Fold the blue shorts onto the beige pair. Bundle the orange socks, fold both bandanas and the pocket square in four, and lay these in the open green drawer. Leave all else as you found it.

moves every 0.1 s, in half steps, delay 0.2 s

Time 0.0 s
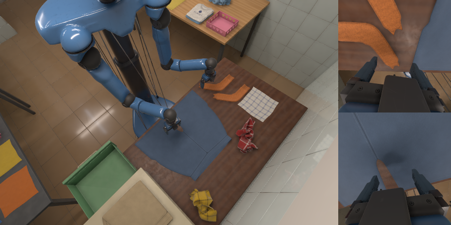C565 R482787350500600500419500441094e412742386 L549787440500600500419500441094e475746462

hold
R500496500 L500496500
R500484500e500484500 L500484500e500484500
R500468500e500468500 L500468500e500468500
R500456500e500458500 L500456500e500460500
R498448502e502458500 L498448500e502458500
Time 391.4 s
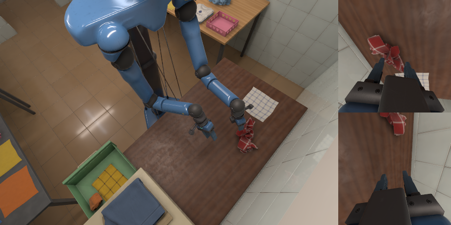C565 R542758323544579457564439454044e449739382 L590772347525596491478515596056e536723420

R497512492490494499500 L516536497516522499500
R497518490486492499500 L516548495510520499500
R499524486484490497500 L514558493504520502500
R503526484482488495500 L514560493500522502500
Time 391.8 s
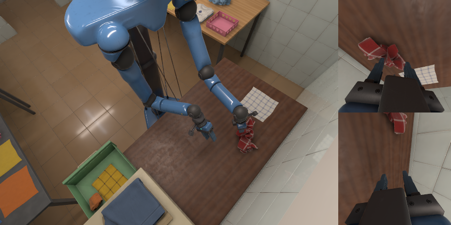C565 R542761321546575453566436461044e446740384 L594780346525597501494501600056e539718414

R503526486484490497500 L510550495498518500500
R505520490488494499500 L504536498498514500500
R504510494492496499500 L500518500
hold
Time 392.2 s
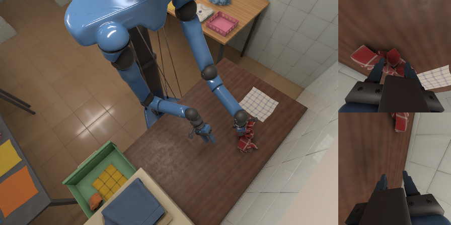C565 R542767318551568448567430474044e443740386 L597792345524597498509500600056e542715412

L500498500500500500500
hold
hold
L500506500
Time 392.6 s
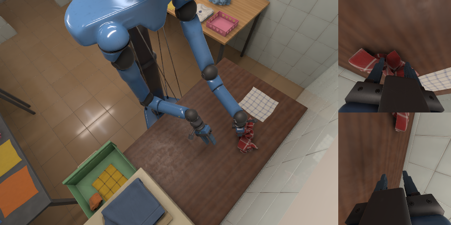C565 R543767318552567447567429477044e442740386 L597794345524597497511500599056e542714412

L500512500500500498500
L498518500500500496500
L498522500500500496500
L498524500500500496500
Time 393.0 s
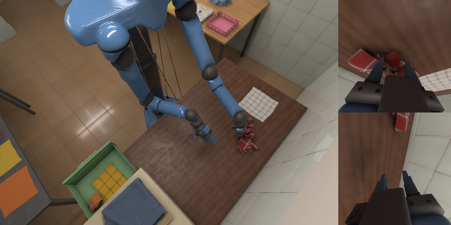C565 R543767318552567447567429477044e442740386 L597795345525597497511500599056e542714411

L500524498500500496500
L500526498500500494500
L498524498
L498520500498500496500
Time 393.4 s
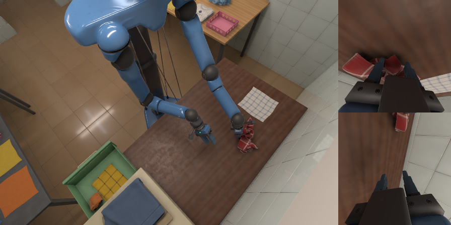C565 R543767318552567447567429477044e442740386 L597801344528596497511500599056e543710408

L500512498
hold
hold
hold
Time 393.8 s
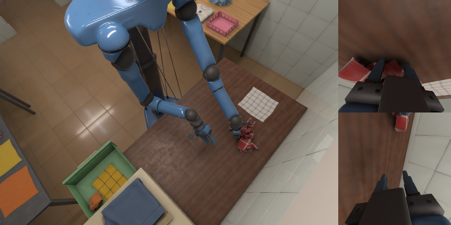C565 R543767318552567447567429477044e442740386 L596805344531595496511500599056e544707405

hold
L498500502502500500488
L498502502502500500476
hold
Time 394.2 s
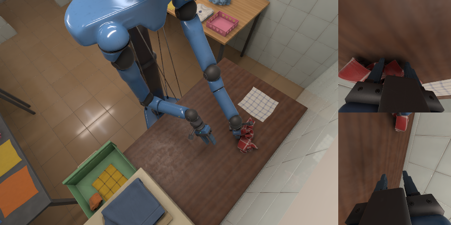C565 R543767318552567447567429477044e442740386 L596805344531595497511500599056e544707405

hold
hold
hold
hold
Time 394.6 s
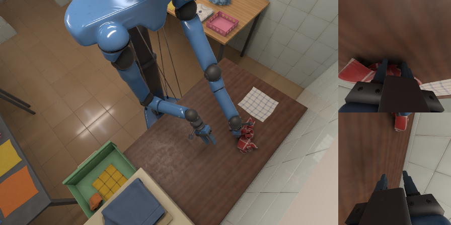C565 R543767318552567447567429477044e442740386 L596805344531595497511500599032e545705404

hold
hold
hold
hold
L500498500
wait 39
L500500500500500500490
L500500500500500500490
L500500500500500500490
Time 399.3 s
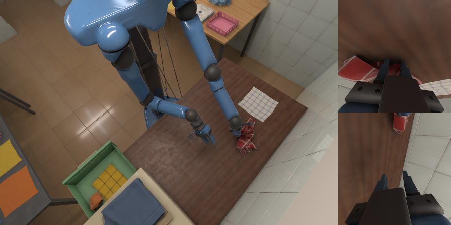C565 R543767318552567447567429477044e442740386 L596805344531595497511500599032e545705404

Le496510506
L500498500500500500490e495512508
Le498506504
hold
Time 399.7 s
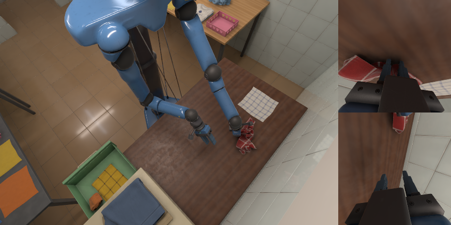C565 R543767318552567447567429477044e442740386 L596805344531595497511500599022e545706404

hold
hold
hold
L500500500500500500490
hold
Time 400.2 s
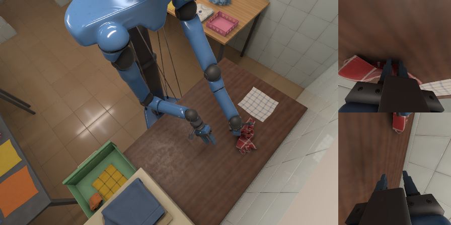C565 R543767318552567447567429477044e442740386 L596805344531595497511500599020e545706404

L500498500
hold
hold
hold
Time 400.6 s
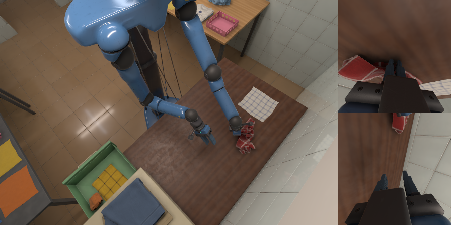C565 R543767318552567447567429477044e442740386 L596805344531595497511500599010e545706404

L500500500500500500495
L500500500500500500495
L500498500500500500495
hold
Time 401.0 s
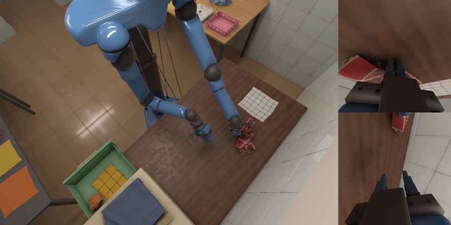C565 R543767318552567447567429477044e442740386 L596805344531595497511500599010e545705404

hold
hold
hold
hold
